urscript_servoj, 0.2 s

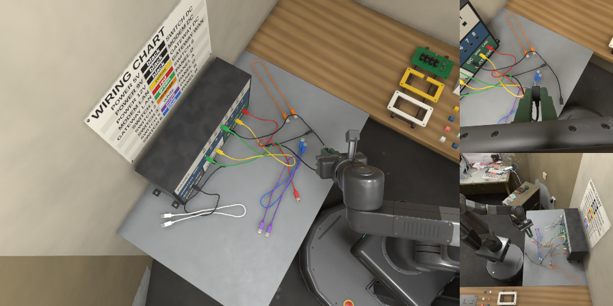R joints -35 6 108 -39 61 91, 452 65 1034, 45 -36 -82, -61 -79 1, 12. Torso joints 358. Base. Camera 436 434 1878, 23 -20 -95, -68 -73 -1
servoj([-0.6159, 0.1080, 1.8827, -0.6822, 1.0709, 1.5876])
rq_move(228)
set_torso([0.358])
set_base([0.000, 0.000, 0.0000])

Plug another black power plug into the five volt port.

servoj([-0.7041, 0.1558, 1.8796, -0.6916, 0.9739, 1.5444])
rq_move(255)
